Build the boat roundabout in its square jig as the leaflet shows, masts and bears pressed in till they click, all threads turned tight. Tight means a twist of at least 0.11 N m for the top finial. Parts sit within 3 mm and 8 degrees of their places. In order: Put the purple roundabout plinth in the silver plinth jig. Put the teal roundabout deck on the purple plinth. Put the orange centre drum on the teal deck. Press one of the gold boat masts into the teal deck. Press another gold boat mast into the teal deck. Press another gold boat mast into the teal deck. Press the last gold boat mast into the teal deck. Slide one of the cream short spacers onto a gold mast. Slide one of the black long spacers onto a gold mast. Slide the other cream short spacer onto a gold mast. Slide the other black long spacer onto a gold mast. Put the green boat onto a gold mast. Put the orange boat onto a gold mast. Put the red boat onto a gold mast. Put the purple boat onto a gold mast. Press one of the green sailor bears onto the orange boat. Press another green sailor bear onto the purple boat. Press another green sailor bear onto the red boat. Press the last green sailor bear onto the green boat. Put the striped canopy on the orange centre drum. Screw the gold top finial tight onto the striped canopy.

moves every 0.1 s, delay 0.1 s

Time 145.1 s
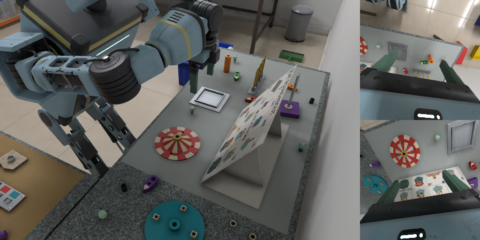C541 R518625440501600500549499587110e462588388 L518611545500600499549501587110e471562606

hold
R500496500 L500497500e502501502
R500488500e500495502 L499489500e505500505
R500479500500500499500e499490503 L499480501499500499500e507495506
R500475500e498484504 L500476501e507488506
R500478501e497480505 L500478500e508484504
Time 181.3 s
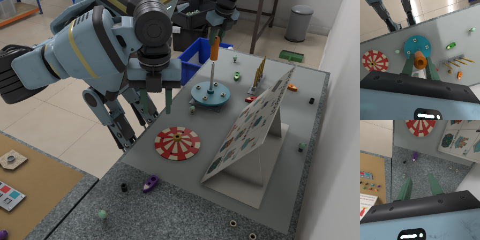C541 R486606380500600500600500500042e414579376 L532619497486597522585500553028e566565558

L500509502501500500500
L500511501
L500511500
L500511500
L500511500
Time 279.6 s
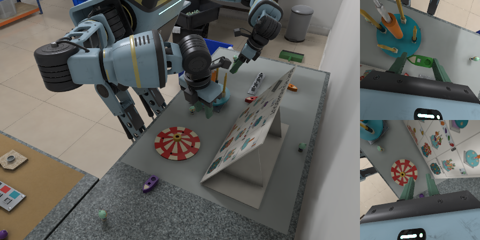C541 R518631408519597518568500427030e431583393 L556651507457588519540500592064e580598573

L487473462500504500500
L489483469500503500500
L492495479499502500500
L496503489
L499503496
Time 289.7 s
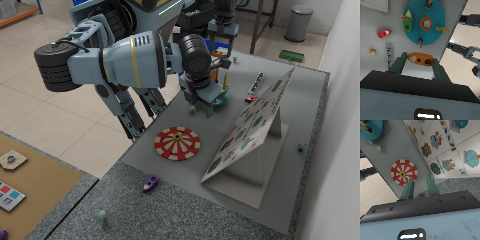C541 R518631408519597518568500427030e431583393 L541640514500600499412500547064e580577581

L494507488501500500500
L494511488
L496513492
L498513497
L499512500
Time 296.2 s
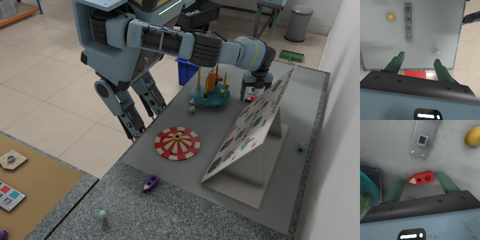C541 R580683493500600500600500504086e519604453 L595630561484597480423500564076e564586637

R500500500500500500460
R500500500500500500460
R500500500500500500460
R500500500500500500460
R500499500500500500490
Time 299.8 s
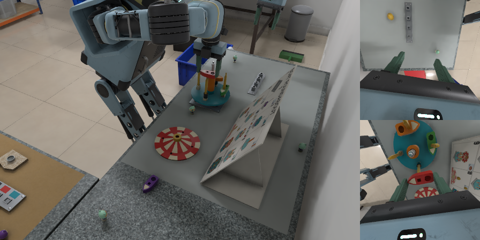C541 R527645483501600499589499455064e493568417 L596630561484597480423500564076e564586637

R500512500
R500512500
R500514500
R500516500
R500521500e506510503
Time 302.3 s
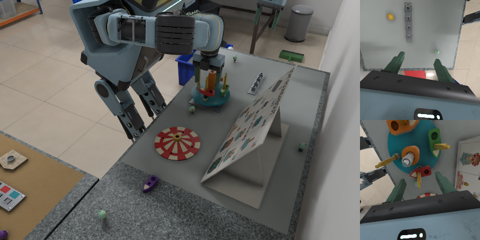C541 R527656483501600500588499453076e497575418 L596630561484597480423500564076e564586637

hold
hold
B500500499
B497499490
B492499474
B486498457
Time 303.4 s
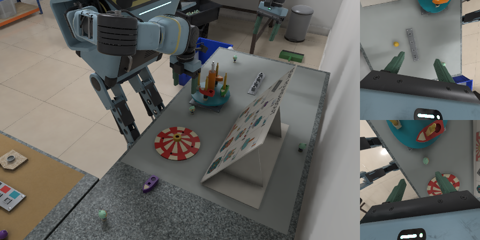C541 R503655472501600500575499434076e461574416 L587630532479597485440500580076e574586616

B491499468
B496499486
hold
hold
hold
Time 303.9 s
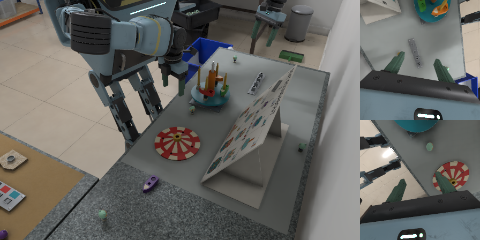C541 R494655470501600499570499428076e444574417 L583630523478597487447500585076e577586605

hold
hold
R499501493500498500500
R497503485501495500500
R495505475501488499500
R493507467502481498509
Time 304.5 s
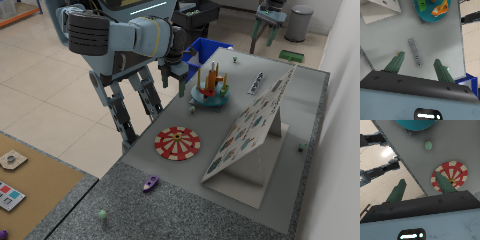C541 R494655467501600500572499431076e442575416 L583630523478597486447500585076e577586605

R491508459503476498500
R491509454504472499500
R490510452504469499500e464510490
R490510451503469499500
R490509451503469499500
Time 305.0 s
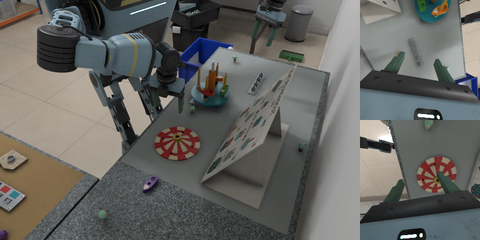C541 R489660445502600506595500470085e423581409 L583630523478597486447500585076e577586605

R489509451504469500500
R489510451504468500500
R490510451503468500500
R489510452503469501500e497508499
R489509451503469502500e502506500
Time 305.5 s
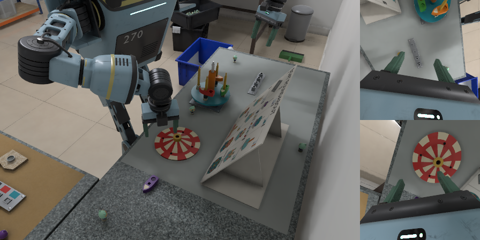C541 R484665419497599513596499526085e412587406 L583630523478597486447500585076e577586605

R489509450503468502500e508508500
R489509451503469502500e509508501
R489510455502472502500e513509500
R491507459501476501500e514507500
R493507469501484501500
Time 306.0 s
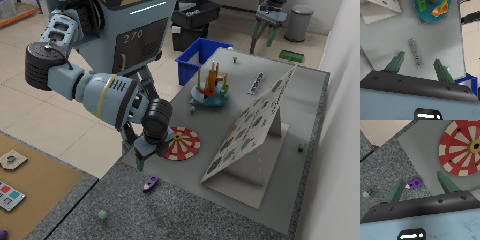C541 R478670392486598514568500573085e415591407 L583630523478597486447500585076e577586605

R497503480500491501500
R498502491
hold
hold
hold
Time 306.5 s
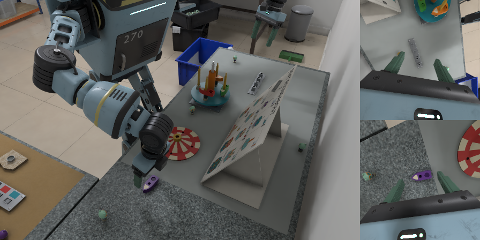C541 R476672383482598512556500583085e419593407 L583630523478597486447500585076e577586605

hold
R501506499
R501513499500500499500
R501520499
R500523499499501499500
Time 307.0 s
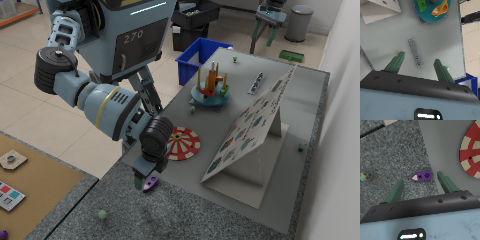C541 R476675383483598512556500583085e419595407 L583630523478597486447500585076e577586605

R500519500
R500513500500500500460
R500506500500500500460
R500502500500500500460
R500500500500500500460
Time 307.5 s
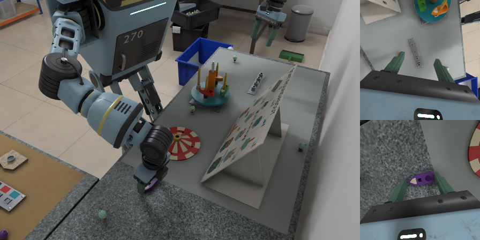C541 R476683382483598511556500583065e421599407 L583630523478597486447500585076e577586605

R500500500500500500490
R500500500500500500490
R500499500500500500490
R501492501
R502485504500501500500
R504479514500507500500
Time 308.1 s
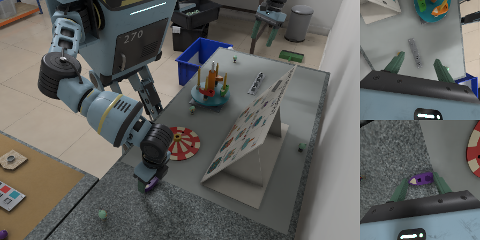C541 R476680383484598511556500583064e421599407 L583630523478597486447500585076e577586605

R508477526500515500500
R512477538500524500500e492483499
R515480546500531500500
R516483548500535501500
R517486549501536501500
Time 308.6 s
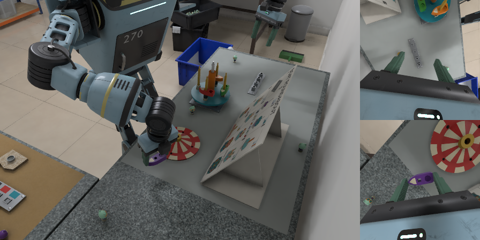C541 R482669401489598516584500554064e416591407 L583630523478597486447500585076e577586605

R518486549501536500500
R518487549500537500500e500488501
R517486549500537500500e503487501
R517487549500536500500e507487502
R517488548501536500500e511487503
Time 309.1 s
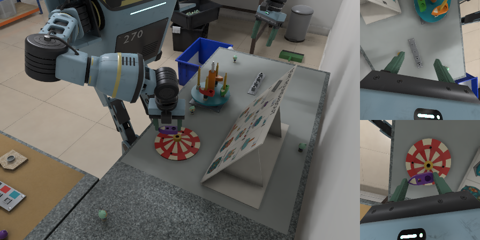C541 R491662427502598520600500490064e416585407 L583631523478597486447500585076e577586605

R518485547500536499500
R516488547500536500500
R517487545500536500500
R517487544500535500500e530481511
R516488544500535500500e533478514
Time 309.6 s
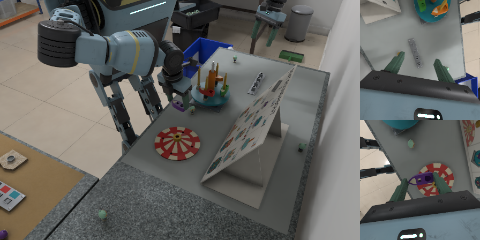C541 R500655452515598514573499431064e426577410 L583630523478597486447500585076e576585605

R515488544500535500500e535479517
R516487544500535500500e540479523
R516487545500535500500
R516487546500536500500
R515486546500536499500
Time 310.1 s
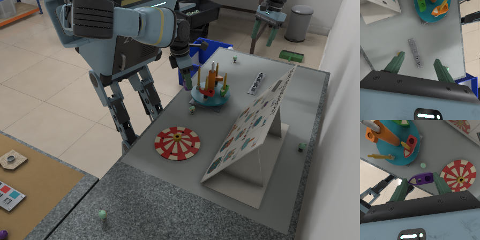C541 R508648477521598503517499402064e446566421 L583630523478597486447500585076e577586605

R515486546500536499500e540481542
R515487544501533500500e536483544
R514488541500529500500e531487543
R510491533500521500500
R507494523500511499500
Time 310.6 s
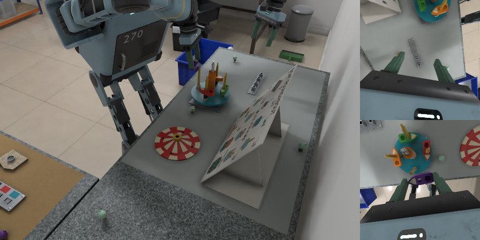C541 R516641500519598491460499409064e467557443 L583630523478597486447500585076e577586605

R504496512501505499500
hold
hold
hold
hold
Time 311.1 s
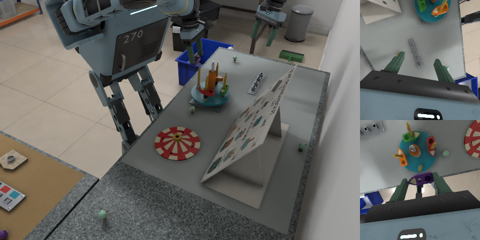C541 R517640505519598490453501412064e470556449 L583630523478597486447500585076e577586605

R506503496499499501500
R511507493499498501500
R510510494499498500500
R506512496
R502512499
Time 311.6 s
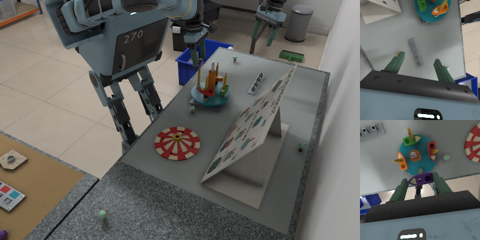C541 R521643503519598490455499411064e472559449 L583630523478597486447500585076e577586605

R500512500
R500512500
R500512500
R500515500
R500519500
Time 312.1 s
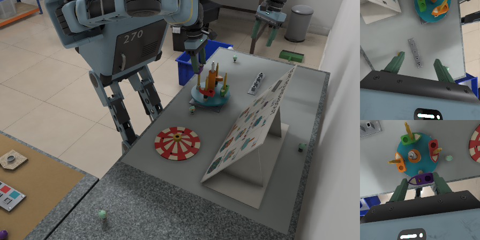C541 R521650503519598489455499411064e474562449 L583630523478597486447500585076e577586605

R500524501500501500500
R500528501
R501528501
R500525500500501500500
R499519500e504518497
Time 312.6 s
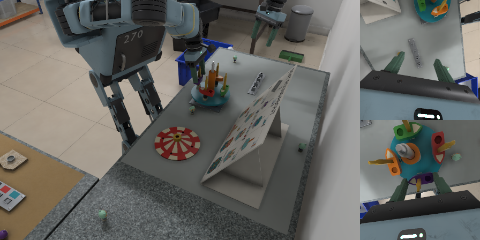C541 R521664503519598489454499411064e478570451 L583630523478597486447500585076e577586605

R500512500e503517497
R500506500e501510497
hold
hold
hold
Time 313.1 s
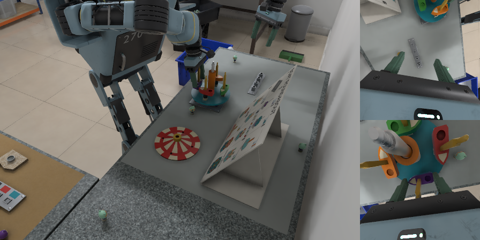C541 R521668503519598489453499411064e479576450 L583630523478597486447500585076e577586605

R500500499500500500512
hold
hold
hold
R501497500
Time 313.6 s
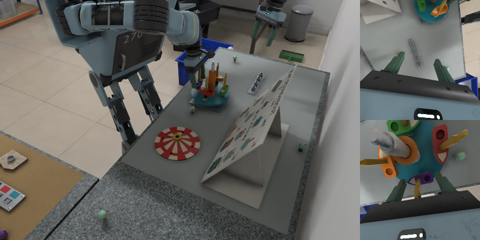C541 R521668503519598489453499411076e479576450 L583630523478597486447500585076e577586605

R501490500
R500479500
R499467499500501500500
R498458494500504500500
R497453487500508500500
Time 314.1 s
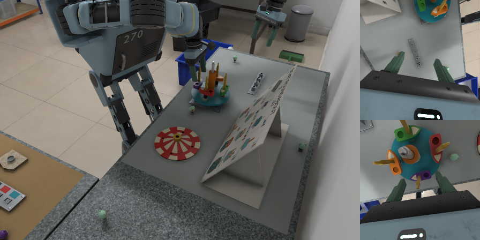C541 R521657502519598489452499412076e477571449 L583630523478597486447500585076e577586605

R495458476500510500467
R491471463499511500500e473479478
R489490454499512500500
R488511453500512499500
R489529459500512499500
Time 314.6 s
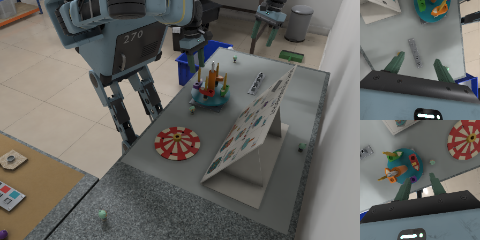C541 R517642485517597485436499423043e465560439 L583630523478597486447500585076e577586605

R492541469499511500500
R495547479499510500500
R497547488499510499500e509525498
R497541494499508499500e511522502
R499529497e508516502
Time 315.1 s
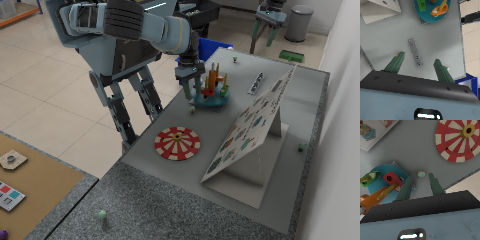C541 R514665472515597481422499437043e463571431 L583630523478597486447500585076e577586605

R500517499
R500508500
hold
hold
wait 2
R500504501
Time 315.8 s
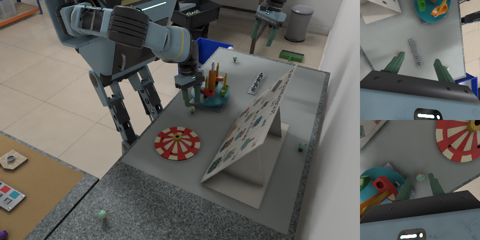C541 R514672471515597480421499439043e465577431 L583630523478597486447500585076e577586605

R500510501501499500500
R500515501
R500517500500499500500
R500515500500499500500
R500510500
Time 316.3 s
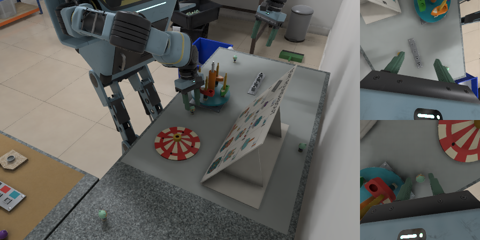C541 R514677472515597481422500438043e466581432 L583630523478597486447500585076e577586605

hold
hold
R500500500
R500500500500500500460
R500500500500500500460
R500500500500500500460
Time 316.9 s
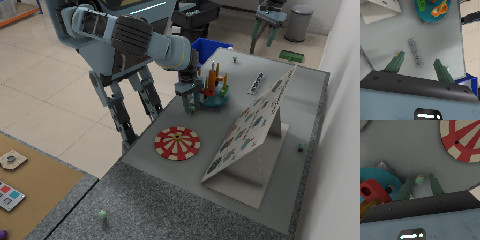C541 R514680472515597481422500437042e467583432 L583630523478597486447500585076e577586605

R500500500500500500472
hold
hold
Re498503497
Re495514493
Re491523488
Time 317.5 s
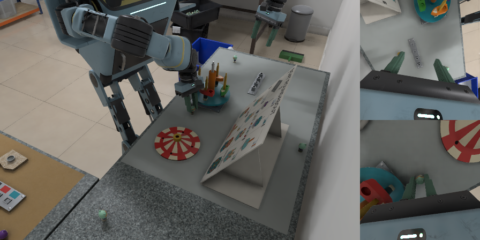C541 R514680472515597481422500437022e466583431 L583630523478597486447500585076e577586605

R500500500e490526489
Re490526490
R500495500e492515493
R500488500
R501474500
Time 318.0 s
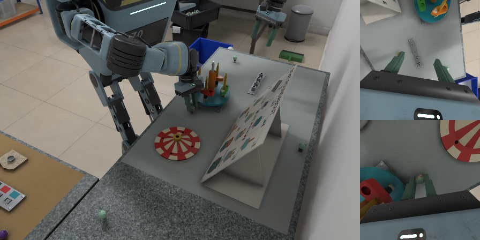C541 R513679472515597482422500437022e462595426 L583630523478597486447500585076e577586605

R500463500
R500454501500498500500
R501448502500495500500
R504446506500493501500e495465502
R507447511500492501500
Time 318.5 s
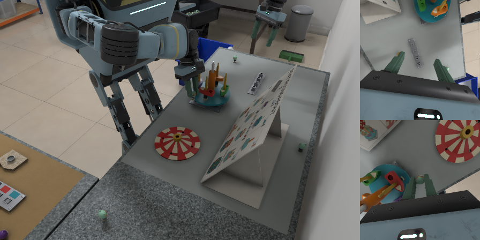C541 R514658472516597482424500435022e459583424 L583630523478597486447500585076e577586605

R512452520500492500500
R517458529500492500500
R521467537500492500500
R524476543500491500500
R526488546500491500500
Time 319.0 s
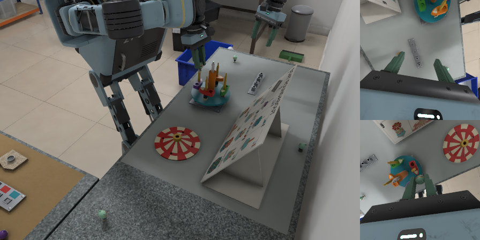C541 R521634485518597484435500424022e464570433 L583630523478597486447500585076e577585605

R527499548501492500500
R524515543501492499500
R520530537500492499500e524526527
R514540526500492499500e520541518
R508545515500494499500e512542508
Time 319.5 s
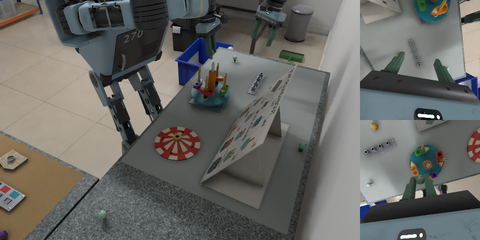C541 R533637508520597487448500415022e479575451 L583630523478597486447500585076e577586605

R504538507500496499500e505538501
R501527503e503528501
R500515501
hold
hold
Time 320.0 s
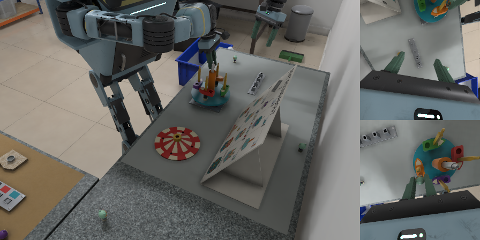C541 R536654512521597488453500412022e483591454 L583630523478597486447500585076e577586605

R500500499
hold
hold
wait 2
Re499510498
Re499518498
